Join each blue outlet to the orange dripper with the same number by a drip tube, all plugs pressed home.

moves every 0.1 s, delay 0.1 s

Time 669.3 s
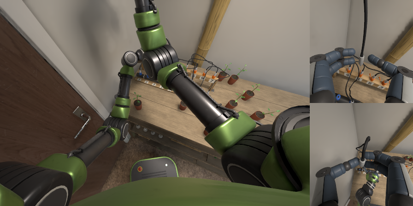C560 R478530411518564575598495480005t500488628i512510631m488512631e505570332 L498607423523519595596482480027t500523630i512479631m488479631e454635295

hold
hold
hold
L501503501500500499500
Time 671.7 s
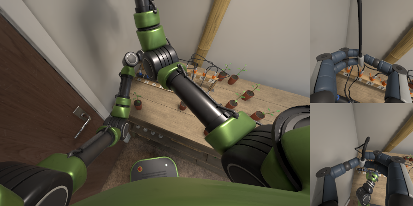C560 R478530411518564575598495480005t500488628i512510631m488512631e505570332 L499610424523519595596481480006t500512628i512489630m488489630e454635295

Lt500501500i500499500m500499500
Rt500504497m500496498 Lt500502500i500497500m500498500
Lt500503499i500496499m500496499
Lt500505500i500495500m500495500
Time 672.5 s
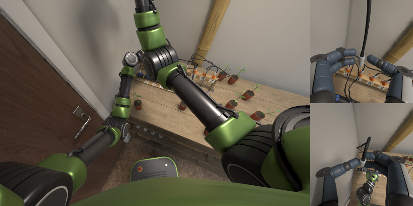C560 R478530411518564575598495480005t500489627i512510631m488512631e505570332 L499610424523519595596481480024t500521629i512480630m488479630e454635295

hold
Li500499500
L501499498
L500498493
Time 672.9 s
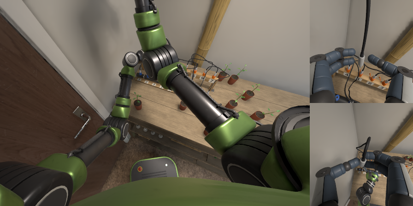C560 R478530411518564575598495480005t500489627i512510631m488512631e505570332 L499610424523519595596481480027t500523629i512479631m488479630e454635295

L498497487
L496493480498500502500
L494489474496500503500
L494482472494500503500
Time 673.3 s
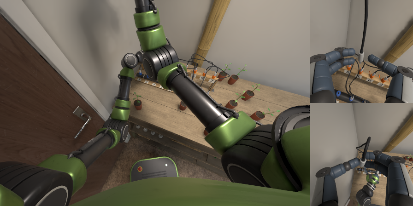C560 R478530411518564575598495480005t500489627i512510631m488512631e505570332 L498609419523521595596482481027t500523629i512479631m488478630e454636293

L494480474494500503500
L497483483
hold
L500497497
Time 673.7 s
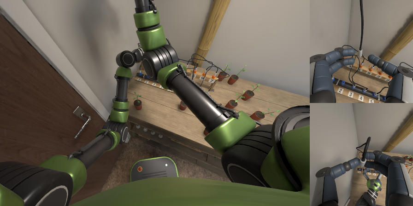C560 R478530411518564575598495480005t500489627i512510631m488512631e505570332 L496603412522527594597483482027t500523629i512479631m488478630e453638291

hold
hold
L503509507501497494500
L506518515503494488500
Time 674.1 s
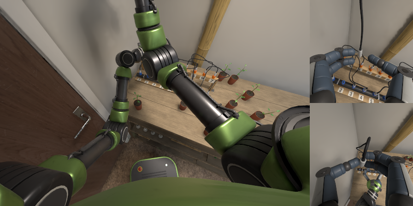C560 R478530411518564575598495480005t500489627i512510631m488512631e505570332 L496603412522527594597483482027t500523629i512479631m488478630e453638291

L508523522504492483500
L508521524504492484500
L506516521502494488500
L505510515501496494500
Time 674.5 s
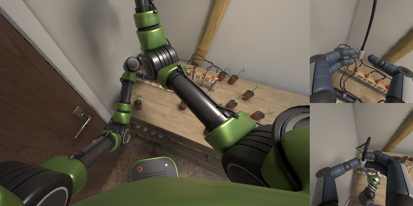C560 R478530411518564575598495480005t500489627i512510631m488512631e505570332 L498610420518520596593466489027t500523629i512479631m488478630e454639290

L503505508
Rt500503499
hold
hold
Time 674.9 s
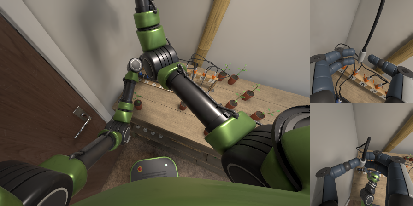C560 R478530411518564575598495480005t500489627i512510631m488512631e505570332 L499613423517519597592463491027t500523629i512479631m488478630e455638291

hold
L505500504495501505500
L510502510490501509500
L511504514486502512500
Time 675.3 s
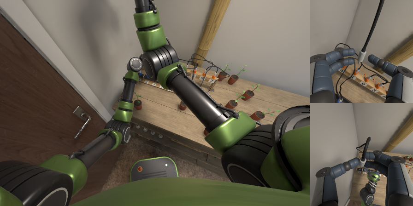C560 R478530411518564575598495480005t500489627i512510631m488512631e505570332 L500613424517522596593466492027t500523629i512479631m488478630e456637292

L508506514486501512500
L504505512490501509500
L502503508
L501502504
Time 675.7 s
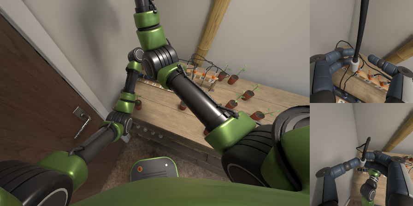C560 R478530411518564575598495480005t500489627i512510631m488512631e504570332 L502615429514538591597477495027t500523629i512479631m488478630e458630299

L501500501499500500500
hold
hold
L500499498
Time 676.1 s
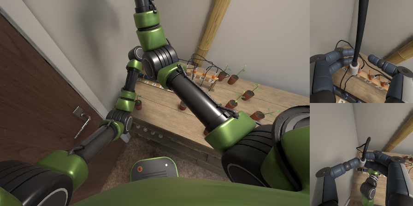C560 R478530411518564575598495480005t500489627i512510631m488512631e505570332 L503616430514539591597477495027t500523629i512479631m488478630e459629301

hold
L500499498501500500500
L499499497505499500500
L497500496509498500500
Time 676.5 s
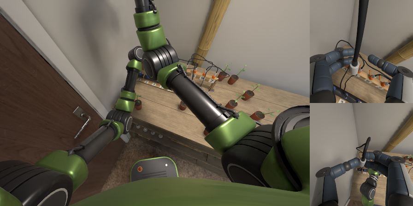C560 R478530411518564575598495480005t500489627i512510631m488512631e505570332 L502616430514539591597477495027t500523629i512479631m488478630e459629301

L496501495512497499500
L495500495514496499500
L496501494514497499500
L496500494514497499500
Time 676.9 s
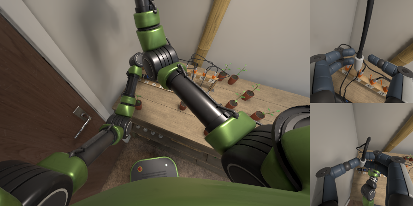C560 R478530411518564575598495480005t500489627i512510631m488512631e505570332 L501616429511525596597477495027t500523629i512479631m488478630e458633297

L496500495514497499500
L495500495513497499500
L496500496509497499500
L498500497
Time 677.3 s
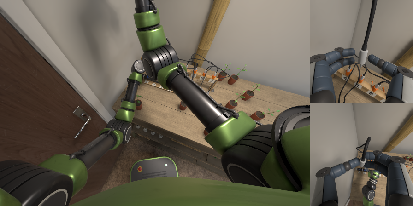C560 R478530411518564575598495480005t500489627i512510631m488512631e505570332 L499616427508509599597477495027t500523629i512479631m488478630e457636292

hold
hold
L501495497495502500500
L500492495490503501500
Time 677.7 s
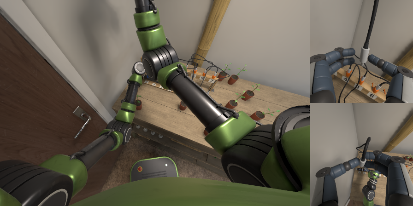C560 R478530411518564575598495480005t500489627i512510631m488512631e505570332 L499616427507507600597476495027t500523629i512479631m488478630e457637291

L499489494486504501500
L499489493484504501500
L499489493484504501500
L499489494485504501500
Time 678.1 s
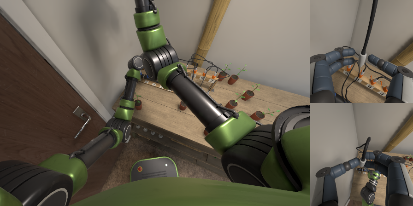C560 R478530411518564575598495480005t500489627i512510631m488512631e505570332 L499613425511524597597476494027t500523629i512479631m488478630e457636293

L499493496489502501500
hold
hold
hold
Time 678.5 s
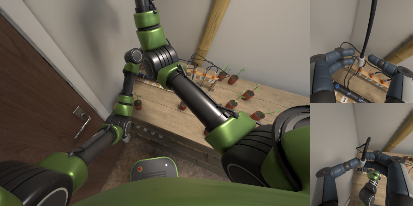C560 R478530411518564575598495480005t500489627i512510631m488512631e505570332 L499611424513535593597477495027t500523629i512479631m488478630e457633297

hold
L499497495503500502500
L498496492505500503500
hold
hold
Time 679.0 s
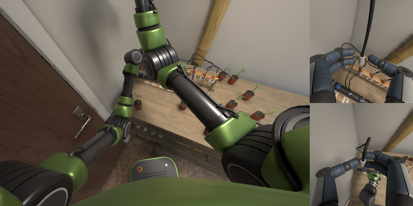C560 R478530411518564575598495480005t500489627i512510631m488512631e505570332 L498611423513532594598479494027t500523629i512479631m488478630e457634296

L500498498501500501500
hold
hold
Lt500496500i500504500m500504500
Lt500495500i500505500m500505500
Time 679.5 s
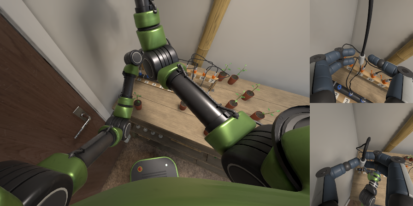C560 R478530411518564575598495480005t500489627i512510631m488512631e505570332 L498610423512531594598480494027t500523629i512479631m488478630e457634295

Lt500495500i500505500m500505500
Lt500495500i500505500m500505500
Lt500495500i500505500m500505500
Lt500495500i500505500m500505500
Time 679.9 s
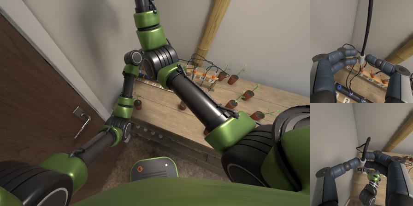C560 R478530411518564575598495480005t500489627i512510631m488512631e505570332 L498610423512531594598480494016t500517629i512484631m488484630e457634295

Lt500496500i500505500m500505500
Rt500503499i500497498 Lt500498499i500501499m500501499
Lt500496497i500502498m500503498
Lt500494495i500504497m500504497
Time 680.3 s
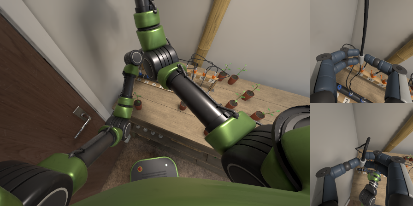C560 R478530411518564575598495480005t500489627i512510631m488512631e505570332 L498610423512531594598480494009t500513630i512488631m488488631e457634295

hold
Lt500495497i500505498m500505498
Lt500495498
hold
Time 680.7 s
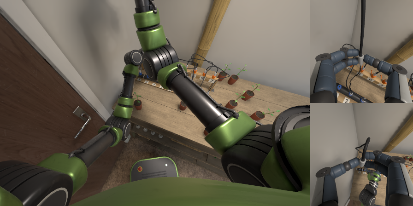C560 R478530411518564575598495480005t500489628i512510631m488512631e505570332 L498610423512531594598480494007t500512627i512488630m488488630e457634295

hold
R504497498500501501500 L500497499500500499500
R508494497500502502500 L499494499500500498500
R514489496500504504500 L496488499499500497500i500506497m500506497
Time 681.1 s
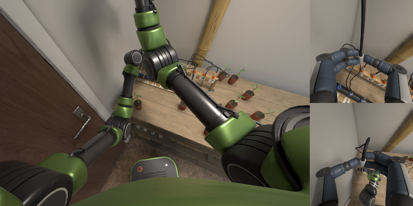C560 R478530411518564575598496480005t500489628i512510631m488512631e505570332 L498610423512531594598480494007t500512628i512488630m488488630e457634295

R520486495501506506500 L494482500499500495500
R527484494501508507500 L492474503498500494500
R533484493501509508500 L492469506497500493500
R538485492500511508500 L491462510496500492500
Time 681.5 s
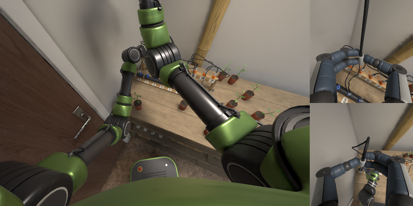C560 R484526410519565574596502474005t500489628i512510631m488512631e507569334 L496605423514532594597475494006t500512628i512488630m488488630e456633297

R541488491501511508500 L490456513495499491500
R544494491501512506500 L488449518494499490500
R544501491501512504500 L488443522493498491500
R544510492500511501500 L487436526492498491500
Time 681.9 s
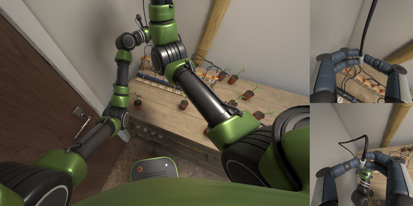C560 R498522407522566572592511461005t500489628i512510631m488512631e513569336 L493590428517536592593464497006t500512628i512489630m488488630e455624306

R541519494499510498500 L487431528491497492500
R537530496499508495500 L488427528490496494500
R531540499498506491500 L490424527490495496500
R523551503496503486500 L492424524489495498500
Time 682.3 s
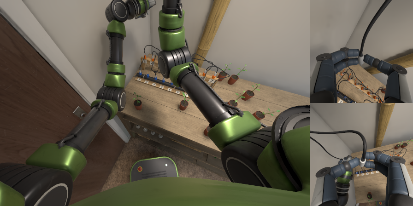C560 R513528405531566568586511450005t500489628i512510631m488512631e519576338 L488568438518544588589455504006t500512628i512489630m488488630e454604320

R515559506494501483500 L494425519489495500500
R507566510493499481500 L495429510489496503500
R499570512492497481500 L496435501490497506500
R491572516492497482500 L498444492490499509500
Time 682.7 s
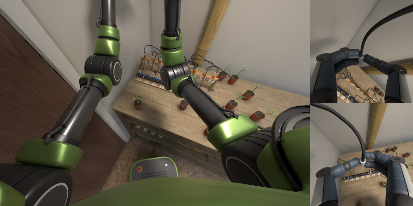C560 R520548408544563564585492449005t500489628i512510631m488512631e521592334 L485542446513556582588456516006t500512628i512489630m488488630e454572330

R484572519492497485500 L499453485491502511500
R478571522493498489500 L500464478491505513500
R474569524494499493500 L501474473492509515500
R470565525496501497500t500503498i500497499m500494497 L502485471494512516500
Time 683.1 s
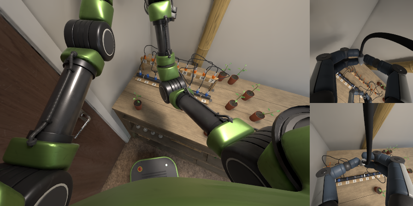C560 R516574415554559559583470454004t500489627i512508630m488512631e520606327 L485525442507566575593470519006t500512628i512489630m488488630e456547330

R468560524498503500500t500504498 L503492472495515516500t500494497i500505498
R467554522499504503500i500497499m500493497 L503499473496517515500
R468547520499504506500t500505498i500498499 L504502475497518513500
R470539517500505509500i500498499m500492496 L504507476498518512500
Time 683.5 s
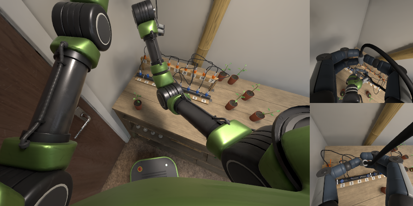C560 R505596424557561555581466452002t500490627i512506629m488512631e517610323 L486521433505572570599490504006t500512628i512489630m488488630e456539328

R472533515501505510500 L504509479499517510500t500494497
R473528513501506512500 L504511479500518509500
R475524512501506512500 L504511481500517507500
R483514508501505509500t500502500i500501500m500495498 L503509486499512505500
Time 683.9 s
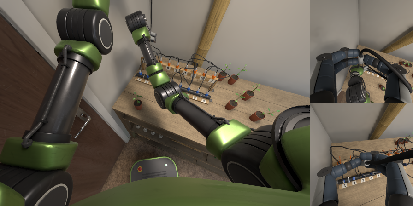C560 R495608430554567551581475447000t500492626i512504628m488510630e514607324 L487525426509573568598504482006t500511628i512489630m488488631e456543329

R491504503501502505500t500495504i500505503m500504503
Rt500495504 L500502496
Ri500504502
R501498499
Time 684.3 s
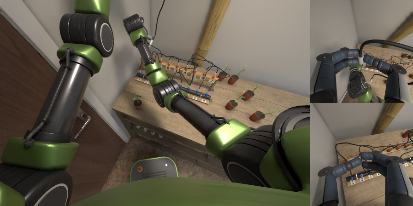C560 R490613432551570549580482443000t500491628i512508630m488508630e513605324 L488527423513573567596509472006t500511628i512489630m488488630e456545329

hold
Rt500496500i500504500m500504500
Rt500488500i500512500m500512500
hold
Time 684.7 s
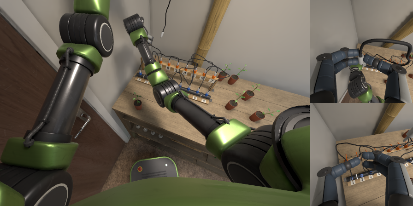C560 R490612432551570550581482444005t500488629i512510631m488510631e513605324 L488527423513574566596508472006t500511628i512489630m488488630e456545329

hold
hold
hold
hold
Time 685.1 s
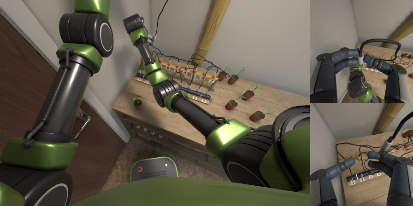C560 R490612432551570550581482444026t500478629i512521631m488521631e513605324 L488527423513574566596508472006t500511628i512489630m488488630e456545329

hold
R500498498
R496491494
R490483487501500500500
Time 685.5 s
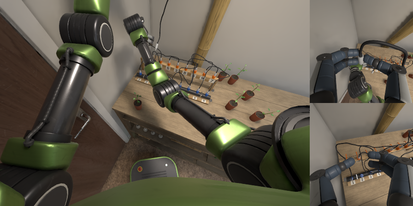C560 R490612432551571550581482444027t500477629i512521631m488522631e513605324 L488527423513574566596508472006t500511628i512489630m488488630e456545329

R481475478504499500500
R475476469509497499500
R478495461516494497500
R484518456522491496500
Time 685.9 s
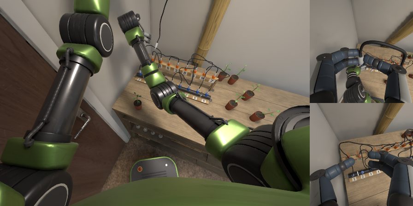C560 R484605426550568554581485444027t500477629i512521631m488522631e510607321 L488527423513574566596508472006t500511628i512489630m488488630e456545329

R490534456524489496500
R494536460523489497500
R496533467520490497500
R497528472517491497500
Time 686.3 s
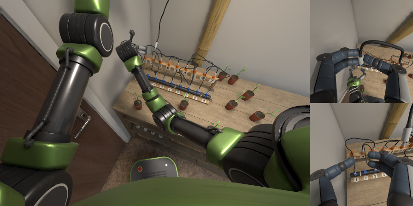C560 R479613412544549575587495452027t500477629i512521631m488522631e514630302 L488527423513574566596508472006t500511628i512489630m488488630e456545330

R497521478514493497500
R499514484510495498500
R500507490506497498500
R500503495
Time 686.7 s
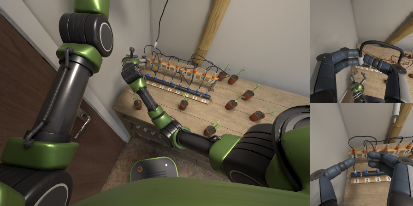C560 R478621405538533586592500460027t500477629i512521631m488522631e522642289 L488527423513574566596508472006t500511628i512489630m488488630e456545330

hold
hold
hold
hold
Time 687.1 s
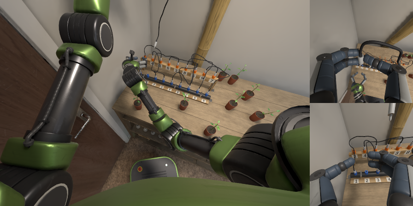C560 R478622404537531588592500461027t500477629i512521631m488522631e523643287 L488527423513574566596508472006t500511628i512489630m488488630e456545330

R500499499
hold
hold
R500499499
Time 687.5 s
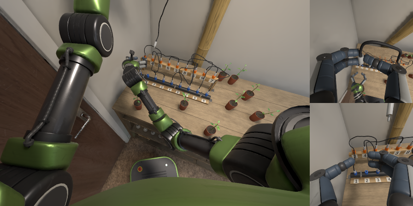C560 R478622404537531588592500461027t500477629i512521631m488522631e523643287 L488527423513574566596508472006t500511628i512489630m488488630e456545330

hold
hold
hold
hold
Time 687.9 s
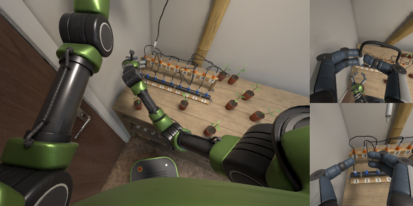C560 R478622404537531588592500461027t500477629i512521631m488522631e523643287 L488527423513574566596508472006t500511628i512489630m488488630e456545330

hold
hold
hold
hold
hold
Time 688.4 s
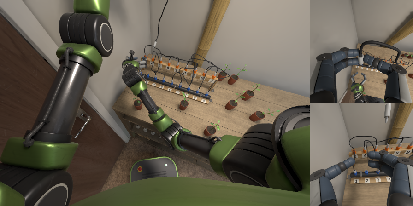C560 R478622404537531588592500461027t500477629i512521631m488522631e523643287 L488527423513574566596508472006t500511628i512489630m488488630e456545330

hold
hold
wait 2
R500497499501500500500
R498489503505502498500
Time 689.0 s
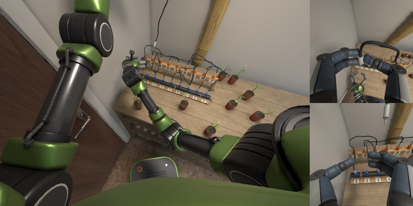C560 R478622404537531588592500461027t500477629i512521631m488522631e523643287 L488527423513574566596508472006t500511628i512489630m488488630e456545330

R497479504507503497500
R498471493499503502500
R501466477489502510500
R504465464478499516500
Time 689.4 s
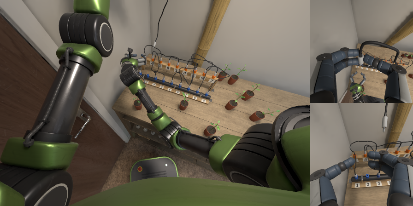C560 R477617404540527588591500458027t500477629i512521631m488522631e521641289 L488527423513574566596508472006t500511628i512489630m488488630e456545329

R507467461472496517500
R516469478473497515500
R526471500477500511500
R532475521483503507500
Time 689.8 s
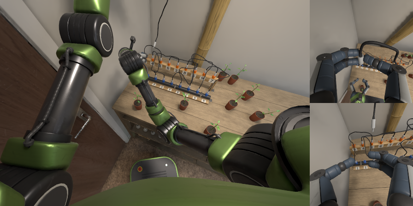C560 R479606393530557577591506460027t500477629i512521631m488522631e517636296 L488527423513574566596508472006t500511628i512489630m488488630e456545330

R534480531488505504500
R533484532492507502500
R530487529495507501500
R525489523497506501500
